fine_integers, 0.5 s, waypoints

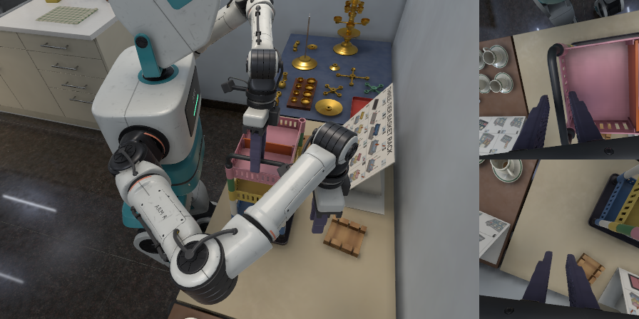R 450 -290 321, 0 0 -100, 0 100 0, 24. L 313 -136 360, -6 -22 -97, 26 94 -23, 33. Base. Camera 316 -692 969, -6 68 -73, 100 3 -5
44990,-29047,32104,7,31390,34,2369,31324,-13621,36046,-4127,-30641,3580,3334,0,0,0

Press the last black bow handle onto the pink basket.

44972,-29022,32088,6,31392,32,2369,31421,-13526,38721,-4263,-30605,3553,3334,-2,0,0
